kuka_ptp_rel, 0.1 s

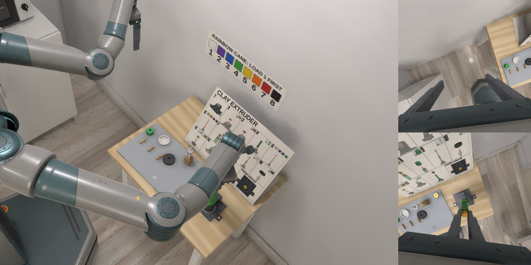R joints 79 50 -89 78 -95 82 -134, 677 -424 210, 0 0 -100, -31 -95 0, 18. L joints 66 -23 51 87 -64 -116 -50, 675 308 310, 0 0 -100, 0 -100 0, 128. Torso joints 806. Base. Camera 146 -857 1434, 39 44 -81, 85 -51 13

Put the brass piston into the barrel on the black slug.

R: PTP_REL {A1 -0.14, A2 -0.06, A3 -0.03, A4 -0.06, A5 -0.06, A6 -0.16, A7 0.01}
R: GRIP(12.7)
